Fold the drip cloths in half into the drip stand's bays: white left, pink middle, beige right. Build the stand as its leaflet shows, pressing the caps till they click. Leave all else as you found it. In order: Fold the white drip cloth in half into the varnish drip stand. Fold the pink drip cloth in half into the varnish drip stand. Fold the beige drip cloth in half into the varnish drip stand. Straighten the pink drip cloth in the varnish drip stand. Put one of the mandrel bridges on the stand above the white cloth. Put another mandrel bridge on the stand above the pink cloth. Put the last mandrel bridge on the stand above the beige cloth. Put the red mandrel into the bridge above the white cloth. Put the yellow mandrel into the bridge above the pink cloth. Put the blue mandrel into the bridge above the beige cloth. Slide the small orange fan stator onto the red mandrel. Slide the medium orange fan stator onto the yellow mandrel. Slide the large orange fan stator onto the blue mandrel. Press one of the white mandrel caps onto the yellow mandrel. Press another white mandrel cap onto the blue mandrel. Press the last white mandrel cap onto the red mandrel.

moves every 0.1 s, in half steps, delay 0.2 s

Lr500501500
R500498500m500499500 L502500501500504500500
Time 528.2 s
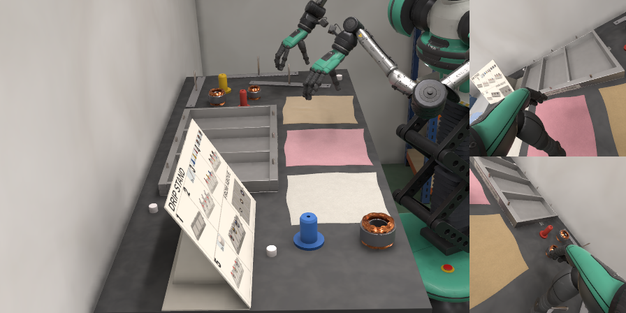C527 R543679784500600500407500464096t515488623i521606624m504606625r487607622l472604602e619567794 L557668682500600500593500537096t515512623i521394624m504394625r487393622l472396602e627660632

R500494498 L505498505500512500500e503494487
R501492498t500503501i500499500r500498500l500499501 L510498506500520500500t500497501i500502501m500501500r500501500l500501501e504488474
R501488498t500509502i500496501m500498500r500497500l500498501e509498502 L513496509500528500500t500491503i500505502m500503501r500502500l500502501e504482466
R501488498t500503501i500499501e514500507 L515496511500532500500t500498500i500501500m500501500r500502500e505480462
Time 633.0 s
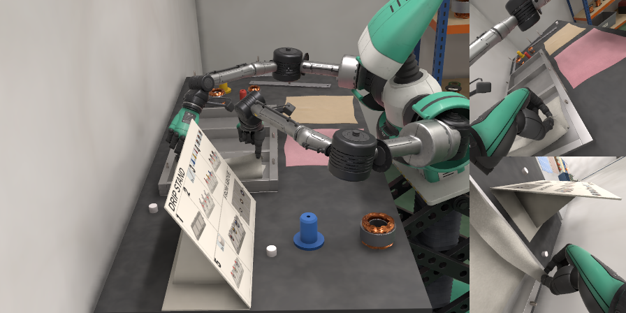C527 R444685614457590502495500400000t515541624i516556625m506545563r490542556l478541552e529645689 L502685612500600500500500400000t514459622i516445624m506455563r490457556l478458551e551642523

R504514522 L502516522
R502516522 L501516520e495498512
R501518520 L503516520
R501518520 L503516520500500502500
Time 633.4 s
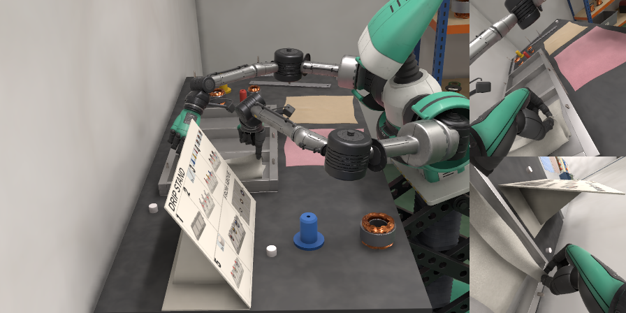C527 R445689619457590502495500400000t515541624i516556625m506545563r490542556l478541552e531647693 L502689617500600500500500400000t514459622i516445624m506455563r490457556l478458551e549643526

R503518518 L503520518
R502520516 L501520518
R502522516e505504511 L500522516
R502524516 L502522514
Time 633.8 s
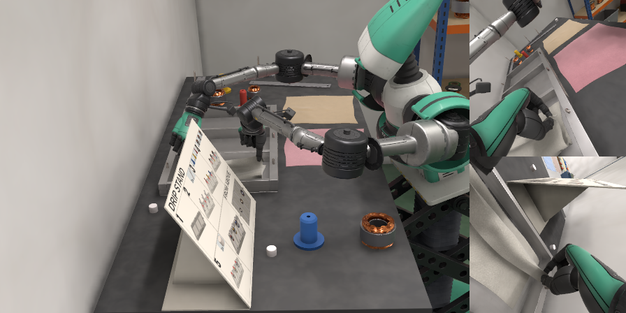C527 R445692622457590502495500400000t515541624i516556625m506545563r490542556l478541552e531649695 L502693620500600500500500400000t514459622i516445624m506455563r490457556l478458551e548644528

R502522514 L501522512
R501524512 L501524512
R500524508 L501526510
R502526508 L502526508
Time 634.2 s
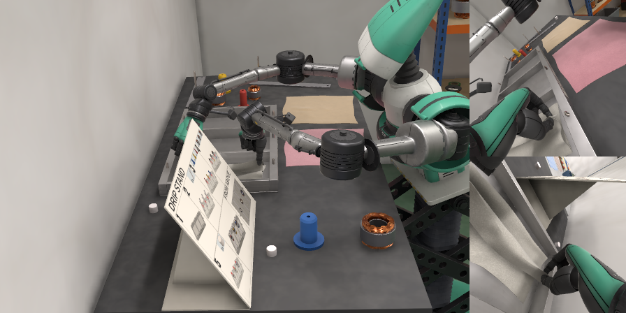C527 R445698626457590502495500400000t515541624i516556625m506545563r490542556l478541552e533651697 L502698624500600500500500400000t514459622i516445624m506455563r490457556l478458551e547647531

R501520506 L501520504
R499512504 L501514504
R500506502
hold
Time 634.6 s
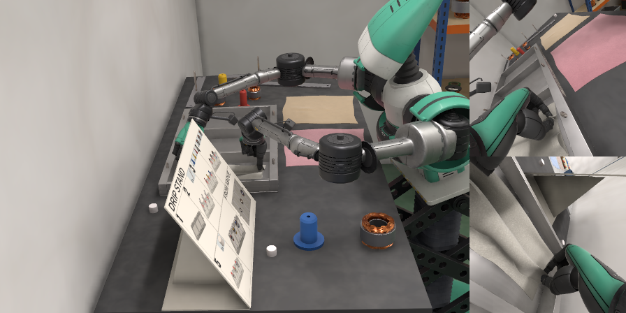C527 R445703627457590502495500400000t515541624i516556625m506545563r490542556l478541552e533653698 L503703625500600500500500400000t514459622i516445624m506455563r490457556l478458551e546649532

hold
hold
R500500500
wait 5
Rt500504498i501495498m500500502r500500501 Lt503490497i502511496r500500501
Rt500499499i500499499r500498503l501498502 Lt502497499i501504498m500501504r500500503l501502502
Rt500493500i500504500m500500506r500498506l501498505 Lt501506501i499497501m500501509r500502508l500501504
Rt500492501i499505501m500499509r500499504 Lt501509501i499494501m500501506r500501506l500501505
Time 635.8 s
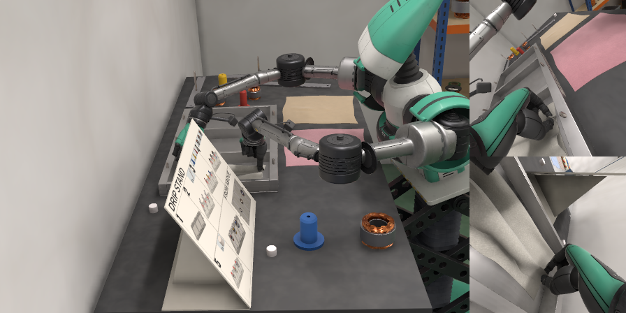C527 R445703627458591502495500400000t515541623i516556625m506544564r490542557l478541552e533654698 L503703625500600500500500400000t514459623i516445624m506455563r490458556l478458551e546649532

Rt500493501i499505501 Lt501509502i499494502m500500503r500501503l500501504
Rm500500505r500500502l500500502 Lt500505501m500500502r500500502l500500502
Rt500494501i499505500 Lt500506500i499494500r500500502l500500502
Rr500500502l500500502 Lm500500502r500500502
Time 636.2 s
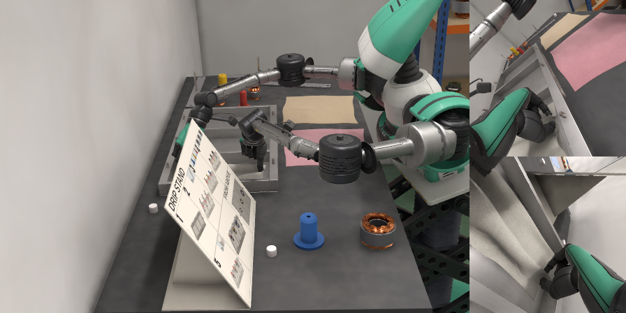C527 R445703627458591502495500400004t515533624i516561626m506543573r490541562l479539556e533654698 L503703625500600500500500400005t515468624i516439626m507456570r490459563l478461557e546649532

Rt500496500r500500502l500500502 Lm500500502r500500502
Ri500502500r500500502 Lr500501501l501500501
hold
hold
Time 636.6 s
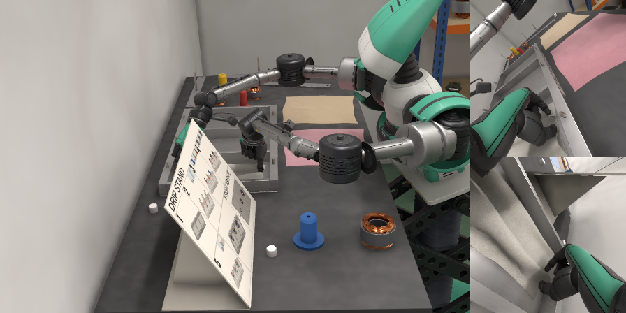C527 R445703627458591502495500400012t515528624i515565625m506544574r490541565l478539559e533654698 L503703625500600500500500400012t515472624i515434625m507457574r490459566l478460558e546649532

Rt500495500i500505500 Lt500505500i500495500l500501501
Ri500505500
Rt500496500
hold
hold
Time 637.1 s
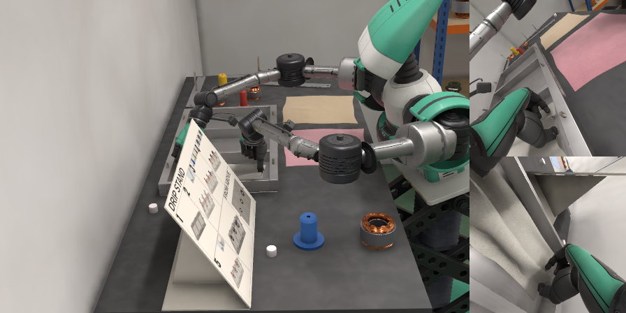C527 R445703627458591502495500400018t515523624i515570625m506544574r490541566l478539559e533654698 L503703625500600500500500400019t515477624i515430625m507456574r490460566l479461560e546649532

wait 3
R502490500 L500490500
R502478500 L500480500
R502464500 L500466500e500478502
R504458499 L502458500
R506454500e500476502 L504454501500502500500
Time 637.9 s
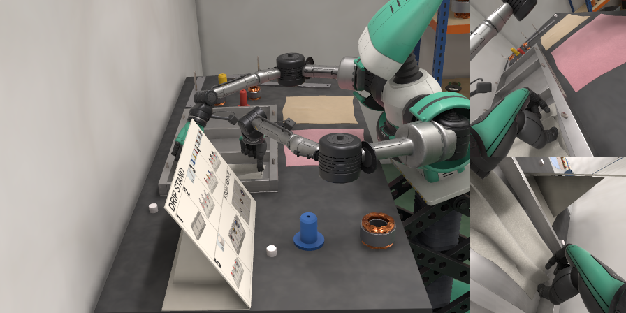C527 R445701627458591502495500400019t515523624i515571625m506544574r490541566l478539559e533653698 L503701625500600500500500400019t515477624i515429625m507456574r490460566l479461560e546648532

R507454502e503474505 L506454500500506498500
R511454503 L511454503500506498500
R514460505 L514458505500506500500
R513464503 L514466505500506500500
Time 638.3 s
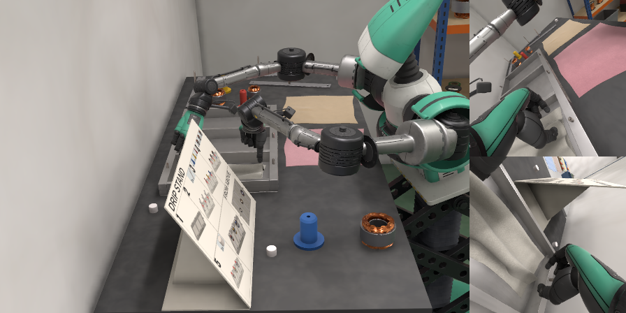C527 R446691627457590502495500400019t515523624i515571625m506544574r490541566l478539559e534647700 L503691625500600500497500400019t515477624i515429625m507456574r490460566l479461560e547643532

R511476501 L511476503
R506488500 L507488502
hold
hold
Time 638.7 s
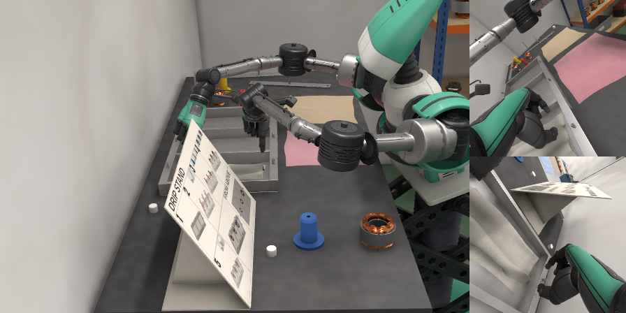C527 R449684628457590502495500400019t515523624i515571625m506544574r490541566l478539559e535645701 L506684626500600500494500400019t515477624i515429625m507456574r490460566l479461560e547641532

hold
R500498500
Rt500499500i500501500 L500498498498500500500
R497500495496500499500 L497500495494500500500
R491500488491498498500t500498500i500502500 L494500491488500501500
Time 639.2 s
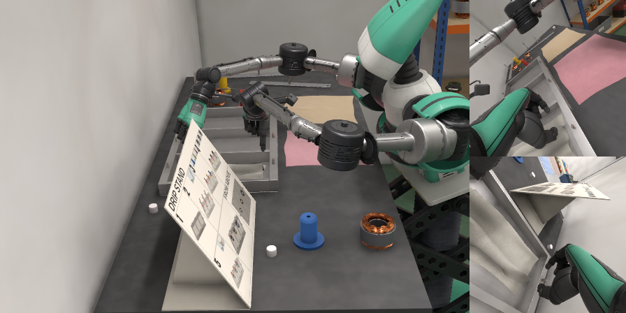C527 R449684628458591502495500400020t515523624i515571625m506544574r490541566l478539559e535645701 L506684626500600500494500400019t515477624i515429625m507456574r490460566l479461560e547641533

R485504483487498497500 L493504489482500503500
R483508482484500496500t500497500i499502500 L490506486478500502500e497472528
R483510484482500494500 L490510486473500501500
R484512487480498495500t500498500i500502500 L493512489473500501500
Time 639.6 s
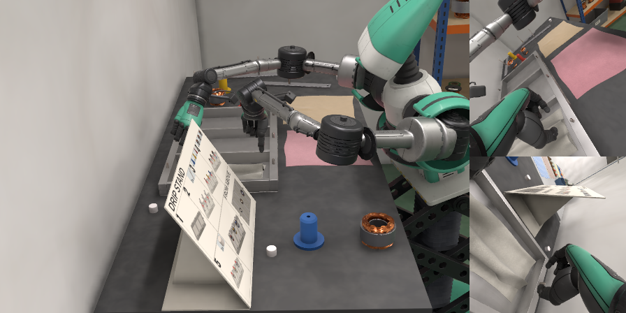C527 R447685625459591495496493400022t515521624i515573626m506544574r490541566l478539559e534647699 L504685624500599490494490401019t515477624i515429625m507456574r490460566l479461560e546639535

R489518490480498495500t500498500i500502500 L497518495474500503500
R492520494483500496500i500502500 L495520497474502503500
R495526497485500498500 L498524499480502501500
R498530499489498499500 L500528500486500502500
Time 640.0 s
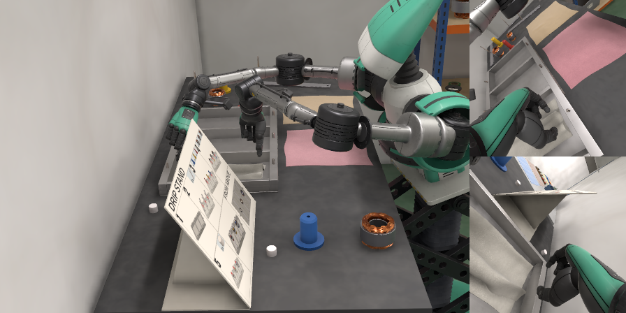C527 R444688622464591482496479402026t515518624i515575626m506544574r490541566l478539559e532652696 L503688621499596471494471405019t515477624i515429625m507456574r490460566l479461560e546635542

R500528500 L502528500
R502522500 L500520500
R500512500 L500510500
hold
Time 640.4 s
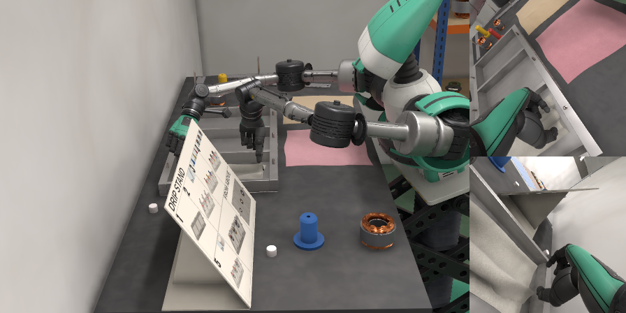C527 R443695621465590476497473404027t515518624i515576626m506544574r490541566l478539559e532658696 L502694621498593462494462408019t515477624i515429625m507456574r490460566l479461560e544635547

hold
L502500500
hold
hold
hold
